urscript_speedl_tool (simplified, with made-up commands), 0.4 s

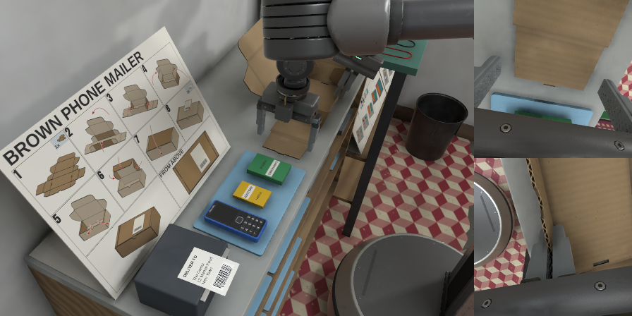R 282 648 911, -30 94 -14, -87 -21 44, 3. L 124 641 727, 0 100 0, 89 0 -45, 110. Base. Camera 1524, 2 70 72, 100 -2 0

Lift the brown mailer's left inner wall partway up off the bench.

right: speedl(in_tool([0.000, 0.000, 0.000, 0.00, 0.00, 0.00]), a=5)
right: rq_move(255)
left: speedl(in_tool([0.004, 0.000, 0.046, 0.00, 0.00, 0.00]), a=5)
left: rq_move(0)
set_base([0.000, 0.000, 0.000])
